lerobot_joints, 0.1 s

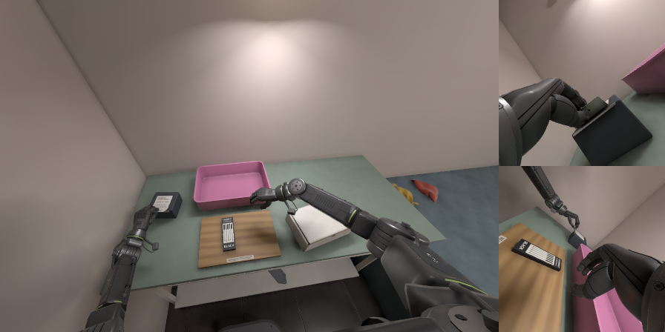R joints 39 38 -58 77 108 -42 -71, 533 -109 138, 11 33 -94, 30 89 34, 26, tips 13 20 105, 17 59 106, 4 59 105, -11 59 102, -23 61 92. L joints 13 16 9 51 -37 35 45, 605 342 96, 80 -12 -59, -58 9 -81, 0, tips 13 -35 103, 18 -43 104, 3 -43 105, -10 -41 102, -24 -41 92. Torso joints 901. Base. Head -9 43. Camera 136 -12 756, 72 -11 -68, -15 -99 0
{"right_j1.pos": 39.1, "right_j2.pos": 38.4, "right_j3.pos": -58.2, "right_j4.pos": 76.6, "right_j5.pos": 108.3, "right_j6.pos": -42.3, "right_j7.pos": -70.9, "right_grip.pos": 33, "right_thumb_x.pos": 12.8, "right_thumb_y.pos": 19.9, "right_thumb_z.pos": 104.7, "right_index_x.pos": 17.3, "right_index_y.pos": 58.9, "right_index_z.pos": 105.7, "right_middle_x.pos": 3.8, "right_middle_y.pos": 58.6, "right_middle_z.pos": 105.0, "right_ring_x.pos": -10.5, "right_ring_y.pos": 59.3, "right_ring_z.pos": 102.3, "right_little_x.pos": -22.9, "right_little_y.pos": 60.9, "right_little_z.pos": 92.0, "left_j1.pos": 13.0, "left_j2.pos": 15.7, "left_j3.pos": 8.9, "left_j4.pos": 51.2, "left_j5.pos": -36.8, "left_j6.pos": 35.0, "left_j7.pos": 45.4, "left_grip.pos": 0, "left_thumb_x.pos": 12.8, "left_thumb_y.pos": -34.7, "left_thumb_z.pos": 103.4, "left_index_x.pos": 17.9, "left_index_y.pos": -42.8, "left_index_z.pos": 104.2, "left_middle_x.pos": 3.1, "left_middle_y.pos": -42.9, "left_middle_z.pos": 105.1, "left_ring_x.pos": -10.2, "left_ring_y.pos": -41.3, "left_ring_z.pos": 102.0, "left_little_x.pos": -23.7, "left_little_y.pos": -41.2, "left_little_z.pos": 91.7, "t1.pos": 900.5, "forward.pos": 0.0, "left.pos": 0.0, "turn_left.pos": 0.0, "pan.pos": -8.6, "tilt.pos": 42.9}

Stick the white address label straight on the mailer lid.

{"right_j1.pos": 39.0, "right_j2.pos": 38.4, "right_j3.pos": -58.2, "right_j4.pos": 76.5, "right_j5.pos": 108.3, "right_j6.pos": -42.3, "right_j7.pos": -70.9, "right_grip.pos": 33, "right_thumb_x.pos": 12.1, "right_thumb_y.pos": 20.1, "right_thumb_z.pos": 104.7, "right_index_x.pos": 17.3, "right_index_y.pos": 58.8, "right_index_z.pos": 105.7, "right_middle_x.pos": 3.7, "right_middle_y.pos": 58.4, "right_middle_z.pos": 105.0, "right_ring_x.pos": -10.6, "right_ring_y.pos": 58.9, "right_ring_z.pos": 102.3, "right_little_x.pos": -22.8, "right_little_y.pos": 60.9, "right_little_z.pos": 92.0, "left_j1.pos": 12.4, "left_j2.pos": 16.5, "left_j3.pos": 7.3, "left_j4.pos": 55.1, "left_j5.pos": -37.2, "left_j6.pos": 31.7, "left_j7.pos": 48.1, "left_grip.pos": 0, "left_thumb_x.pos": 14.6, "left_thumb_y.pos": -50.9, "left_thumb_z.pos": 96.7, "left_index_x.pos": 16.9, "left_index_y.pos": -33.8, "left_index_z.pos": 100.2, "left_middle_x.pos": 4.1, "left_middle_y.pos": -36.9, "left_middle_z.pos": 102.2, "left_ring_x.pos": -9.7, "left_ring_y.pos": -38.2, "left_ring_z.pos": 100.6, "left_little_x.pos": -22.7, "left_little_y.pos": -40.2, "left_little_z.pos": 91.7, "t1.pos": 900.5, "forward.pos": 0.0, "left.pos": 0.2, "turn_left.pos": 0.0, "pan.pos": -8.6, "tilt.pos": 42.9}
